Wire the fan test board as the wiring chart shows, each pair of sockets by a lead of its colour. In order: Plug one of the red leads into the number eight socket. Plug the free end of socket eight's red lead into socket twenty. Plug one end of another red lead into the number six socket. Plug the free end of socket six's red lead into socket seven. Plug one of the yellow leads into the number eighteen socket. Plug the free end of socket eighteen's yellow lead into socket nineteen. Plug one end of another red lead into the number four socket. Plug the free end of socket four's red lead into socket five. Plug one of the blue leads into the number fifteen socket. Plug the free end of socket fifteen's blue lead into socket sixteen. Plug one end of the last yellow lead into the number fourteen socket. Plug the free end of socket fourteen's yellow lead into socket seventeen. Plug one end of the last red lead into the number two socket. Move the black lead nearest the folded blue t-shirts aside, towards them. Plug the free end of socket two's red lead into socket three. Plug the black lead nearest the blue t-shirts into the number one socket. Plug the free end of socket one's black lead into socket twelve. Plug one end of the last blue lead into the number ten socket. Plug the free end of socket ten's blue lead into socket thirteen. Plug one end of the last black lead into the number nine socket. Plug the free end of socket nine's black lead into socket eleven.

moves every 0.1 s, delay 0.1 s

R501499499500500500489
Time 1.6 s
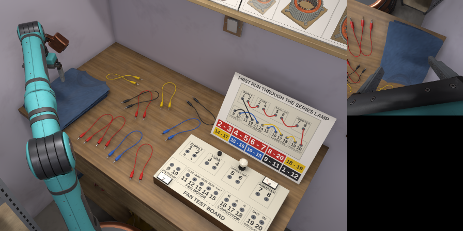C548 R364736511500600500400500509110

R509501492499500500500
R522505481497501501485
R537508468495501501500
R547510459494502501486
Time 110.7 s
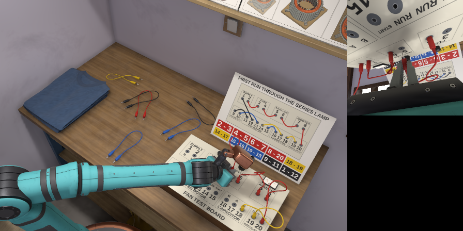C548 R553764415559567546439500579010

hold
hold
R499499500500500500505
R499501500
R500503500
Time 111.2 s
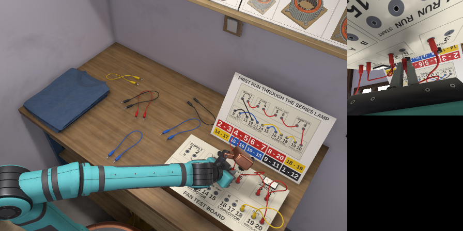C548 R553765415559567546439500579011

R500505499
R500506499
R499505498
R497502497
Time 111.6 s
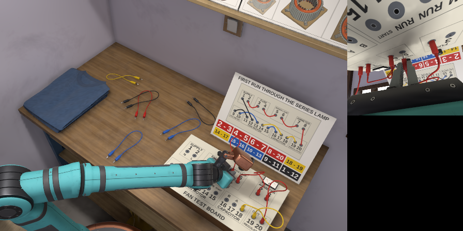C548 R553767415559567545439500579011

R495500496
R493500495
R494502495
R496505496
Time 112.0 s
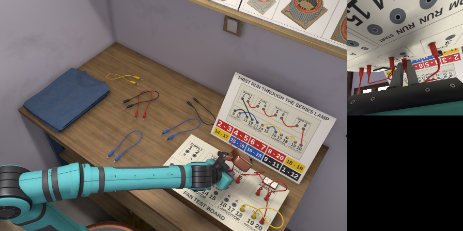C548 R552767414559566546439500579011

R498507498
R499508499
R500508499
R500508499
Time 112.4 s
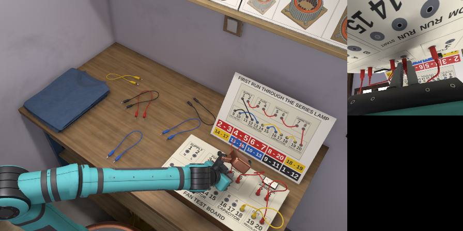C548 R551769414559567546439500579011

R500509500
R500509500
hold
hold
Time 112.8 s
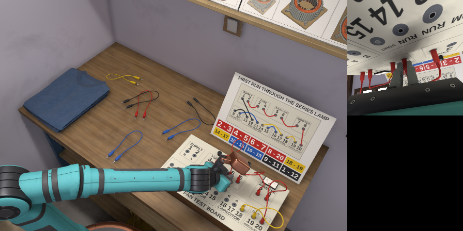C548 R551770414559566546439500579011

R500499499500500500500
hold
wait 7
R499499499500500500510
hold
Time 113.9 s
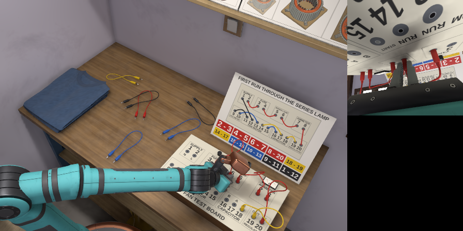C548 R551770414559566546439500579014

hold
hold
R498494498
R494485495500500501500
R490472494498500502500
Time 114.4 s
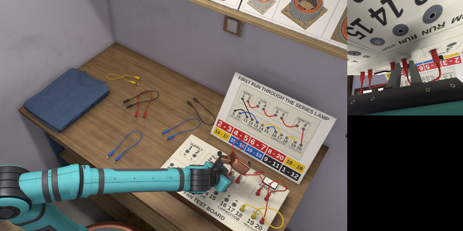C548 R551769413559566546439500579021

R486457494495500506500
R484445497492500510500
R483436498490500513500
R482433502488501515503
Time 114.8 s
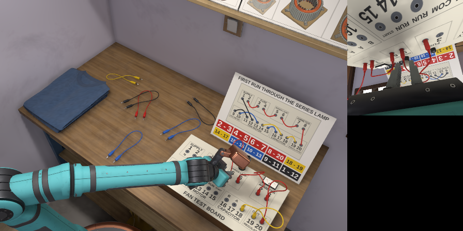C548 R547756412554573542439500579021

R480433506488501515500
R475437513487501515500
R467444522488501516500
R459455531488501516500
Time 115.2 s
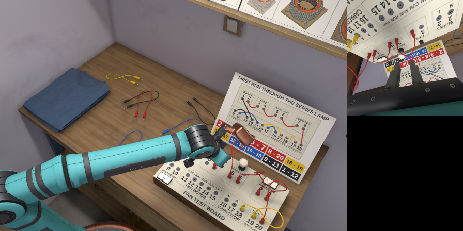C548 R541737414542585532439500579024

R452468539488500516500
R448480545488500516503
R446490548488500516500
R445498550488500517500
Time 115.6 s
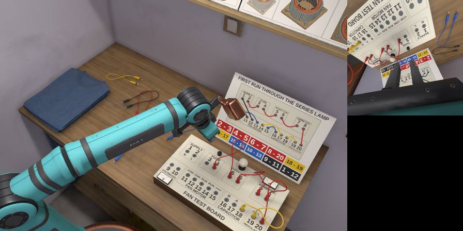C548 R525724428525595518440501580027

R446505550488500517500
R446511550488500517500
R448518550488500517500
R451526548489500517500
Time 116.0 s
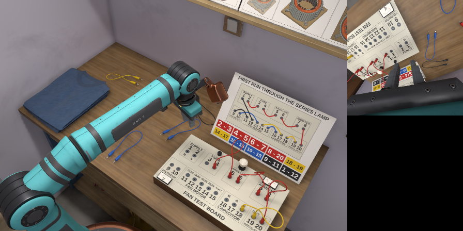C548 R508726445507600504441501581027

R457537546489500517500
R464547541489500517500
R473555536488500517500
R483561530488501517500
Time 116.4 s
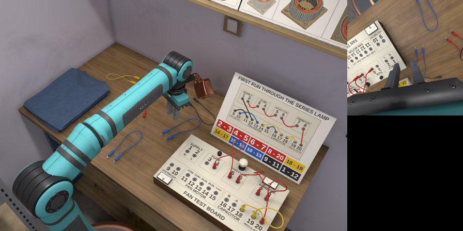C548 R495738460489599491441501581027

R492566524488501517500
R499566519489501517500
R503563515490501515500
R506556512491501513500
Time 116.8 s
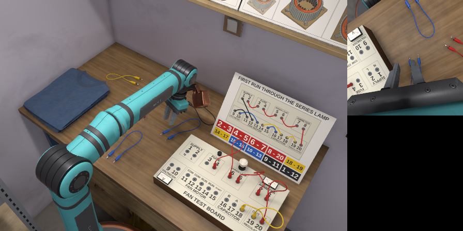C548 R492757468472594479442501581027

R506548509493500510500
R504535506
R502520503
R500507501500500501500
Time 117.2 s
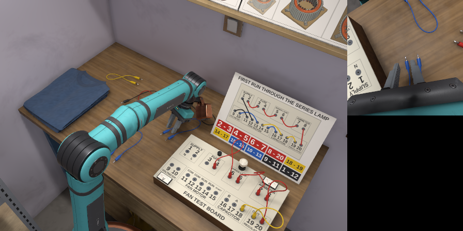C548 R495775472460587471442500581027

hold
hold
hold
R500508499
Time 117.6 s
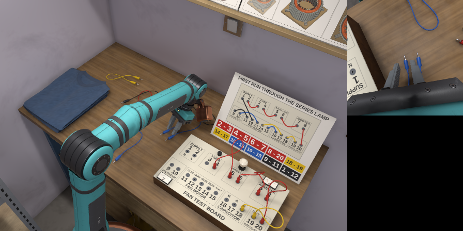C548 R495776472459587471442500581027

R500516499
R499522499
R499521499
R499517499
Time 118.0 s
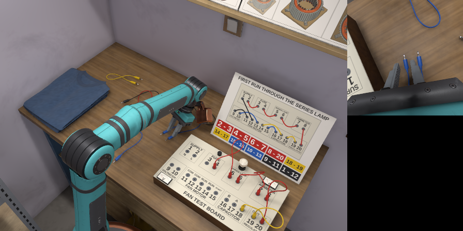C548 R495781472459587471442500581027

R499513499
R499508499
hold
hold
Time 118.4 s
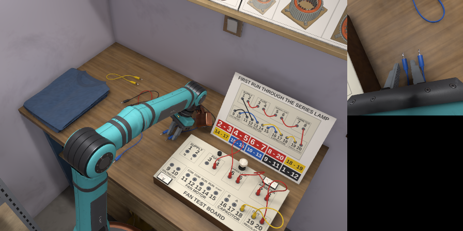C548 R495786472459587471442500581027

hold
R499499500500500500473
hold
hold
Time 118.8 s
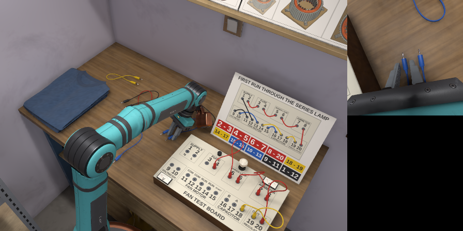C548 R495786472459587471442500581011

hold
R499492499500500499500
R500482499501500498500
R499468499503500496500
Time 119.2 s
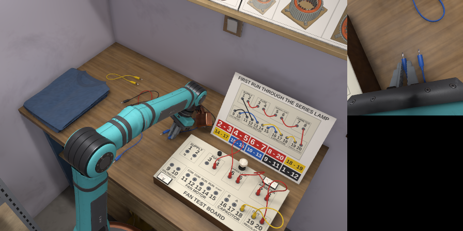C548 R495785472460587471442500581010

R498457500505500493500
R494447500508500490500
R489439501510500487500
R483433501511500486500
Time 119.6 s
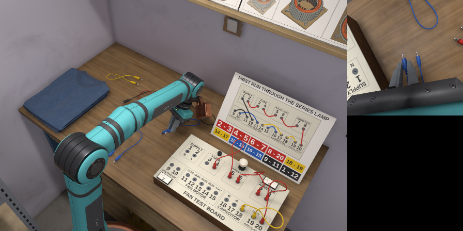C548 R494769472469592478442500581012

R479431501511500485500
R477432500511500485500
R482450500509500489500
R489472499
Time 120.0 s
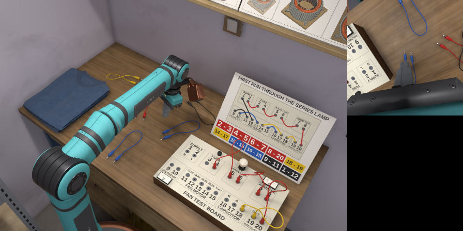C548 R487747473485598489442500581000

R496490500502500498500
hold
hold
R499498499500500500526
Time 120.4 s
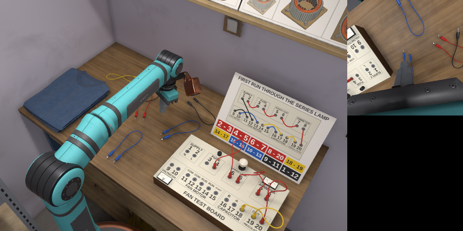C548 R486745473487599491442500581000

R499493499
R499488499
R499489499
hold
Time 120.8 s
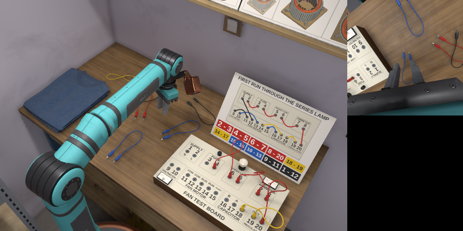C548 R486743473487599491442500581026

hold
hold
R486504491498498502500
R472511482497495504500
R458517473495493506500
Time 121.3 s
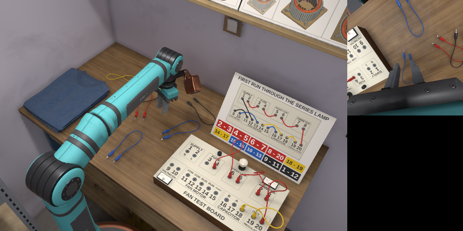C548 R484743472486598490441500581026

R451521469494491507500
R447523467493491508500
R446524466492491508500
R446524466492491508500
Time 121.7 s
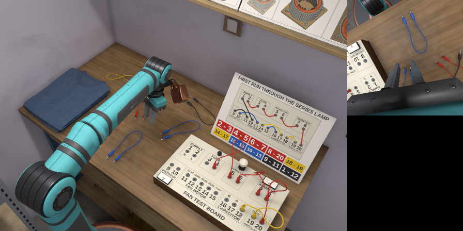C548 R468750463480596481433500574026

R447525466492491508500
R449528467492491508500
R452532469492491508500
R459536473492491507500
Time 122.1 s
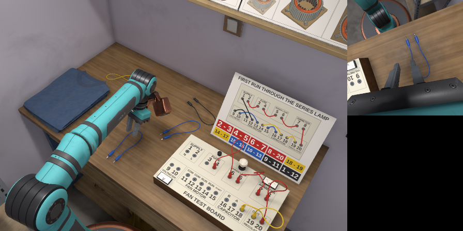C548 R451759452474592470426500567026

R467538478493492506500
R477537484495494504500
R484532489496496503500
R492521493
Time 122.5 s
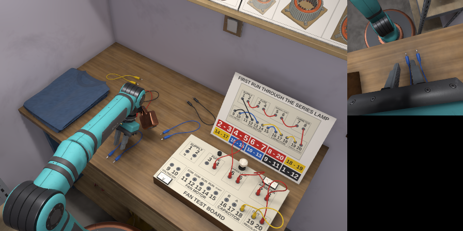C548 R440772445471588461420500560026

R496510496
R499503498
hold
hold
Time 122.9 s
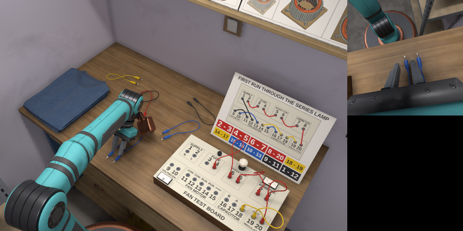C548 R439776444471587460419500559026

R500508500
R500516500
R500522500
R499521499
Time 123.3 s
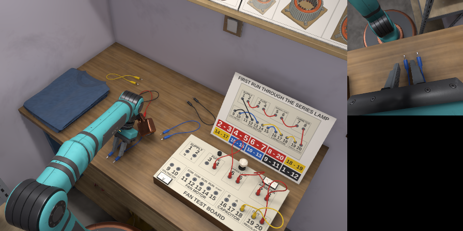C548 R439780444471587459419500559026

R499518499
R500514499
R500509499
hold
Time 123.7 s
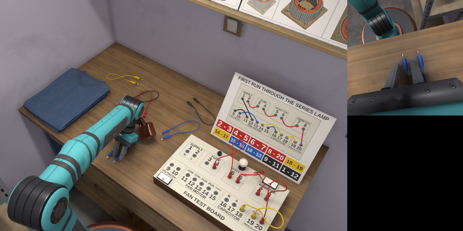C548 R439786444471587459419500559026

hold
hold
R500499499501500500474
hold
hold
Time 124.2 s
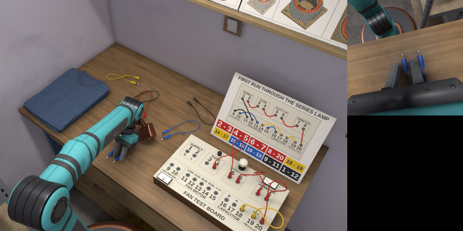C548 R439786444471587460419500559011

hold
R500493500
R500482500501500499500
R499469500503500497500
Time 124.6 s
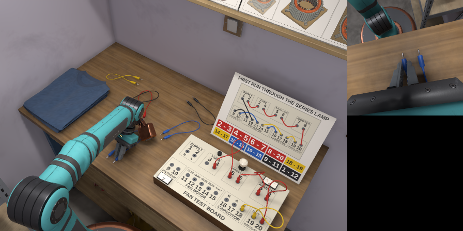C548 R439785444471587460420500559010

R498457499507500495500
R495447499511500493500
R490439497513500491500
R484434496515500490500
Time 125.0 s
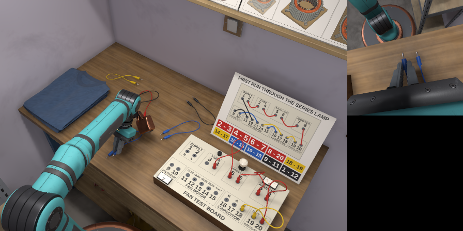C548 R438774445475591466419500559010

R480433495515500489500
R478432494516500489500
R477433493515500490500
R477435493515500490500
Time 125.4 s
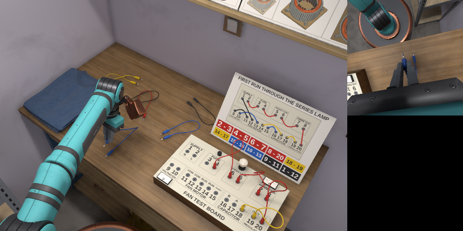C548 R432749444489598484419501559010

R478439493514500491500
R483452494511500493500
R489471496
R495488498503500499500
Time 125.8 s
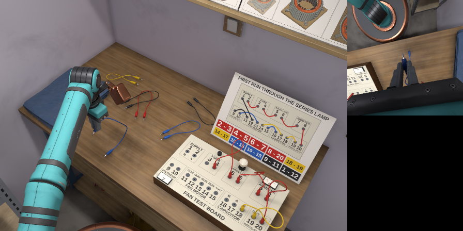C548 R425730442500600499419500559010

hold
hold
R500499499
hold
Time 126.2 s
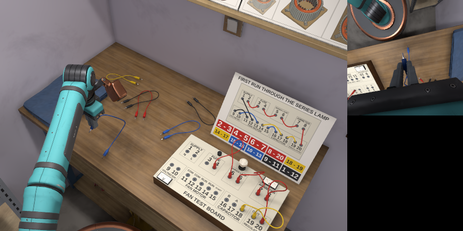C548 R424729442500600500419500559010

hold
R500479500502501498500
R501458500504502497500
R502439500505502496500
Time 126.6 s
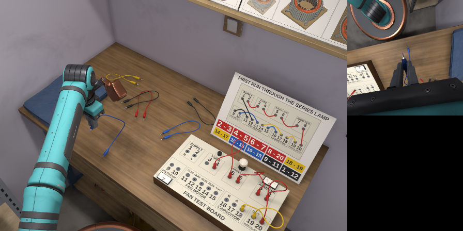C548 R424726442501600501420500560010

R505433499506503496500
R514433496506503496500
R525438491506503495500
R541453484506503495500
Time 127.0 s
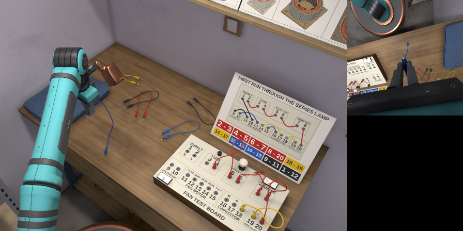C548 R426707442505600507421500562010

R552469480506503495500
R558483478505503495500
R559492477505503494500
R559497478505503494500
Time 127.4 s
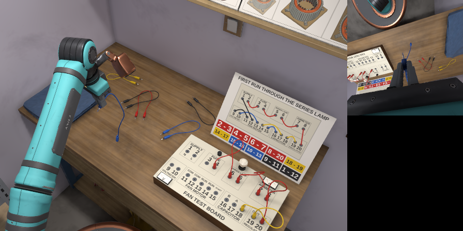C548 R441695436510599513423499564010

R559499478505503494500
R559499478505503495500
R558499478504503494500
R558499478504503494500
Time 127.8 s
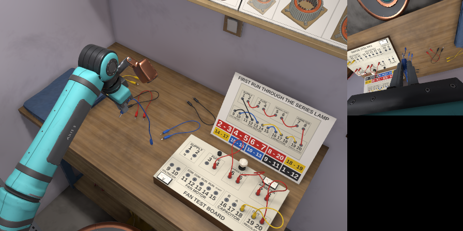C548 R462694428516597519426499567010

R559500477504503494500
R560501477505503494500
R561506477505503494500
R561515476505504494500
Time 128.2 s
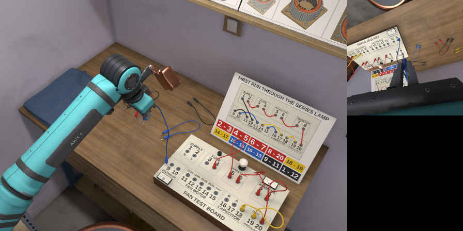C548 R479694422521595523427499569010

R557529477506504493500
R548544479507504492500
R538555481508503491500
R532561482508503490500
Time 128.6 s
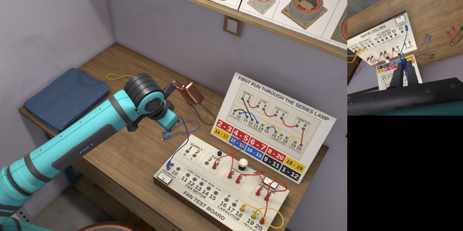C548 R497702415528592529430499571010

R530562482508504490500
R532561480508504490500
R535559478508504491500
R538557475508504491500
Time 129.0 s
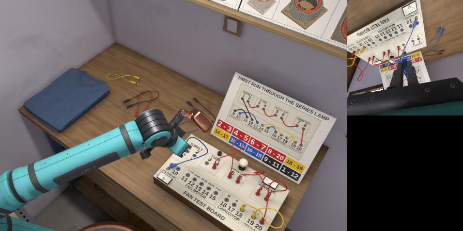C548 R509724408540584537433500574010

R541556474508504490500
R542555474508504490500
R542554475507504490500
R541552479507504491500
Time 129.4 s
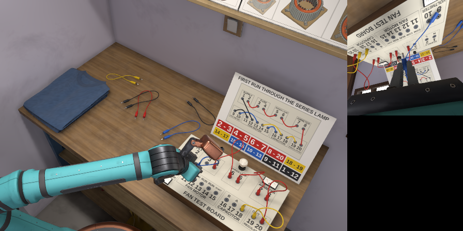C548 R522742400550576543435499576010

R537548485506503492500
R531543493505503494500
R525536499503502496500
R519528504
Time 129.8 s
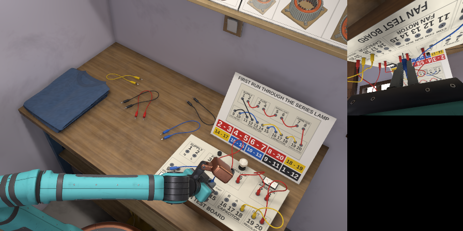C548 R533756396556569546438499578010

R513520506
R507511504500500499500
hold
hold
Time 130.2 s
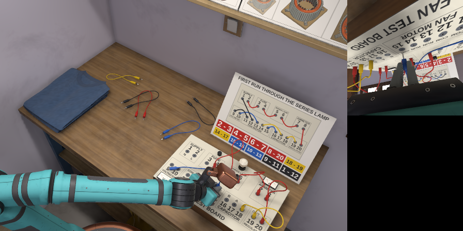C548 R538764398558567546438500579010

hold
hold
hold
hold
